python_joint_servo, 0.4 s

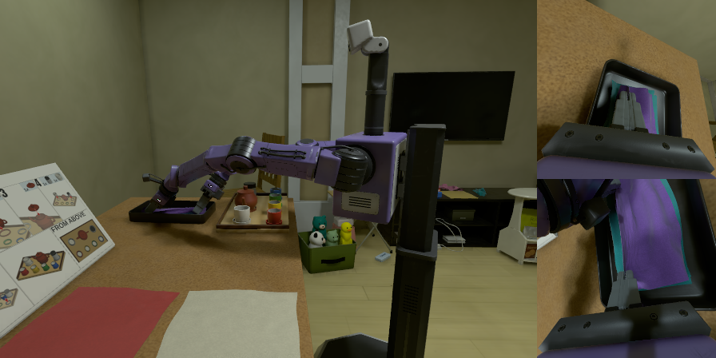R joints 90 -18 75 34 -62 -51 -135, 644 212 37, 36 49 -79, 39 -85 -35, 2. L joints 101 17 39 43 -69 -32 -106, 817 293 36, 72 10 -69, 40 -87 29, 2. Torso joints 676. Base. Camera -138 1044 410, 48 -85 -22, -87 -49 -1
right.servo_j([1.571, -0.312, 1.311, 0.593, -1.077, -0.896, -2.361])
right.gripper.move(0.002)
left.servo_j([1.765, 0.305, 0.673, 0.753, -1.199, -0.554, -1.845])
left.gripper.move(0.002)
torso.move(0.676)
base.move(0.000, 0.000, 0.000)

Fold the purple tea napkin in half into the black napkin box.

right.servo_j([1.556, -0.310, 1.338, 0.585, -1.058, -0.893, -2.424])
right.gripper.move(0.000)
left.servo_j([1.766, 0.297, 0.675, 0.748, -1.249, -0.634, -1.771])
left.gripper.move(0.001)
torso.move(0.677)
